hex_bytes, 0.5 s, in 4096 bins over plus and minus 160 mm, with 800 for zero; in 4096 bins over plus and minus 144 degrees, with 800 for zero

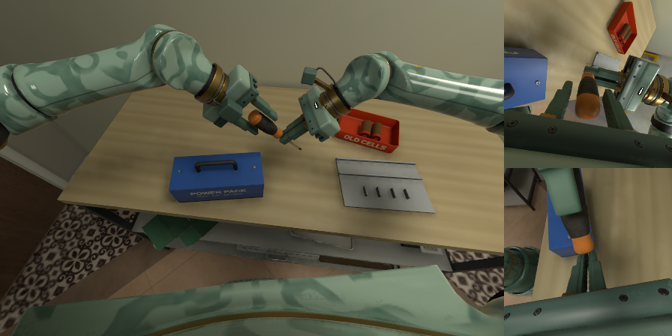R 82 369 327, -66 75 -5, -10 -3 99, 5. L 23 312 320, 70 71 7, 71 -70 6, 47. Base. Camera 521, 0 84 54, 100 0 0

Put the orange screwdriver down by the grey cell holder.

7857FC806800800800FED7F97F4443800800800918800800800
